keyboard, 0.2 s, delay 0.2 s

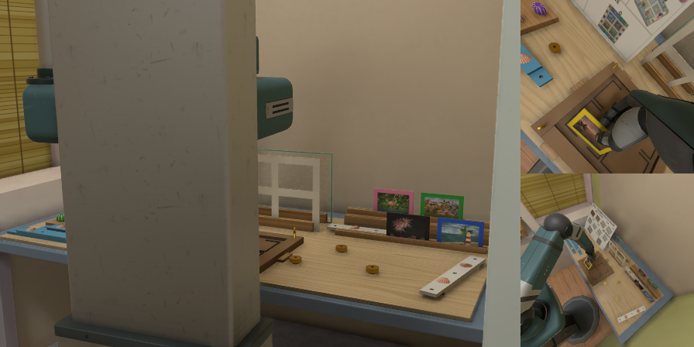R -162 381 1372, -23 83 -50, 29 55 78, 11, tips 15 34 124, 21 60 125, 4 60 125. Base. Camera 1259, 0 19 98, 100 1 0

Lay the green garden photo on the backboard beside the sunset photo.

> d3 f14 w8 k2 e2
